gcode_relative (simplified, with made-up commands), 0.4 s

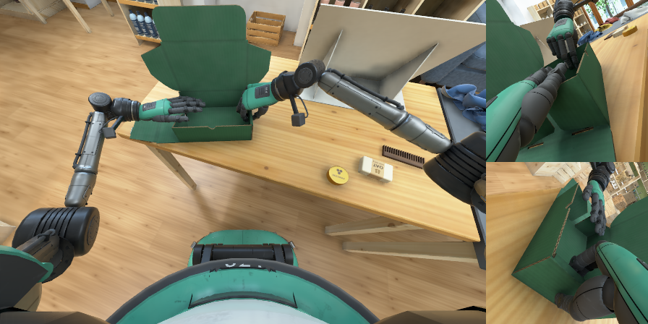R 543 -24 43, 26 11 -96, 0 99 11, 7, tips 15 35 125, 24 57 126, 6 58 125, -10 43 56, -22 42 51. L 527 199 8, -1 -55 -83, -25 81 -53, 29, tips 56 -104 74, 27 -143 97, 4 -153 102, -18 -144 98, -40 -121 86. Base. Head 0 50. Camera 171 0 457, 44 0 -90, 0 -100 0

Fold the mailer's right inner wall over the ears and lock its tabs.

T1 G91 G1 X0.0 Y0.1 Z0.5 A0.0 B0.0 C0.0 S13.7
T1 M100 (thumb) -0.2 -4.0 0.2
T1 M100 (index) 0.2 2.7 0.3
T1 M100 (middle) 0.1 4.0 0.1
T2 G91 G1 X1.5 Y-0.1 Z0.7 A-0.1 B-1.5 C-0.2 S29.9
T2 M100 (thumb) 0.2 0.4 0.3
T2 M100 (little) 0.3 -1.4 -0.3
